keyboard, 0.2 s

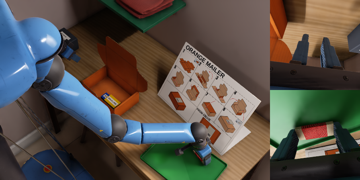R 274 1355 740, 21 97 13, -53 0 85, 74. L -288 1250 1205, 36 87 35, -69 0 72, 28. Base. Camera 1381, 0 78 63, 100 0 0

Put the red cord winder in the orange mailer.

R> a25 r33 w19 q1 x10
